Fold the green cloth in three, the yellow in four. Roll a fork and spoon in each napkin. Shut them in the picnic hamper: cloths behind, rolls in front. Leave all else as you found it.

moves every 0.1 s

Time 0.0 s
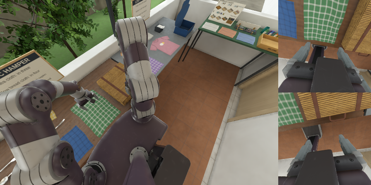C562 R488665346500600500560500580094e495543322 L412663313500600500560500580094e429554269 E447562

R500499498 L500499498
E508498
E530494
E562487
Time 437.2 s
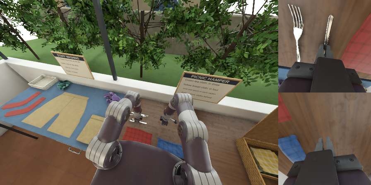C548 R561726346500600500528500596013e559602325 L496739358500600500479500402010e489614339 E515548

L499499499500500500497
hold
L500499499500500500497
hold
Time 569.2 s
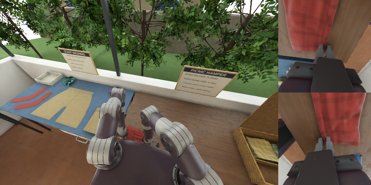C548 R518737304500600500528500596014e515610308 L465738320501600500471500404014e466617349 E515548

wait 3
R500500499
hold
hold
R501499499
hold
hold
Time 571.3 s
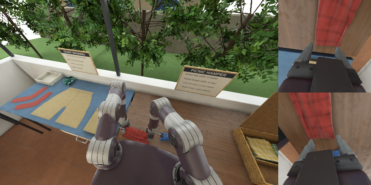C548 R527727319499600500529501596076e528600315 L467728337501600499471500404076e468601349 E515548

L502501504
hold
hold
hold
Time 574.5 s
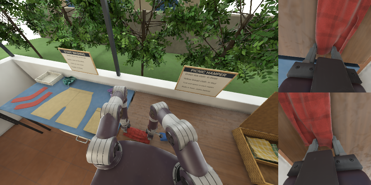C548 R527738321500600500528500596050e529612316 L468739338501600499471499404050e469613350 E515548

hold
R500500499500500500503 L500500499501499500503
hold
R501500499501500500490 L500500499501500500490
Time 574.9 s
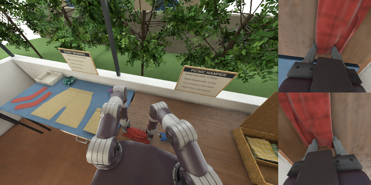C548 R527738321500600499528500596053e528612316 L468739338501600500471500404053e469613350 E515548

hold
hold
R500500499500500500500
R500500499500500500490 L501500500500500500491
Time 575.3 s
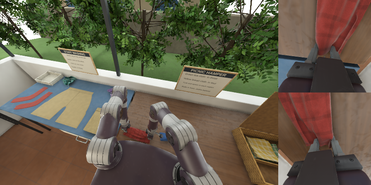C548 R527738321500600500528500596043e528612316 L468739338501600500471500404043e469613350 E515548

R500500499500500500490
R501500500500500500503
L500500499
hold
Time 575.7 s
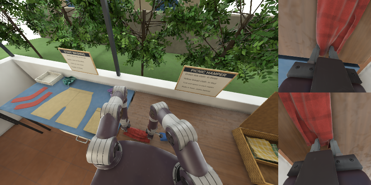C548 R527738321500600500528500596036e529612316 L468739338500600499471500404034e469613350 E515548

R500500499
L501500499500500500503
hold
L500500499500500500497
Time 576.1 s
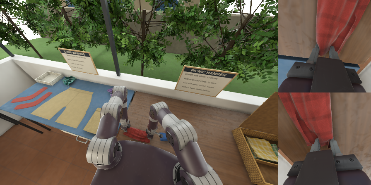C548 R527738321500600500528500596036e528612316 L468739338500600499471499404037e469613350 E515548

hold
hold
hold
R500500499500500500492 L501500499501500500494
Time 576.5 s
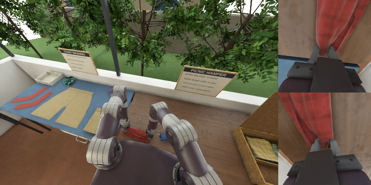C548 R527738321500600500528500596036e528612316 L468739338500600499471499404034e469613350 E515548

R500500499500500500490 L501500499501500500490
R500500499501500500490 L502500499500500500490
R499500500501500500490 L502500499500499500490
R499500500500500500490 L502500499
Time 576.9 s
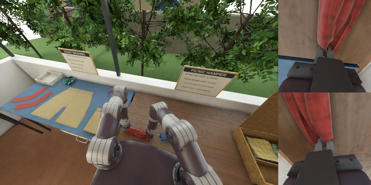C548 R527738321500600500528500596016e528612316 L469739338500600499471499404014e470613350 E515548

R500500500500500500496 L502500499501500500497
hold
R500500499
hold
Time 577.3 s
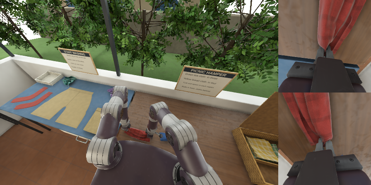C548 R526738321500600500528500596012e528612316 L469739338500600500471500404011e470613350 E515548

R500500499500500500494 L501500499500500499495
R500500499500500500494 L501500499500500499495
L500500499500500500500
hold
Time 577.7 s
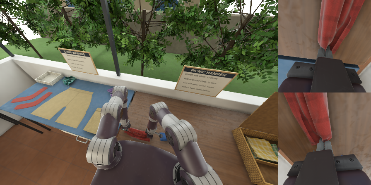C548 R526738321500600500529500596007e528612316 L469739338501600500471500404007e470613350 E515548

hold
hold
hold
hold
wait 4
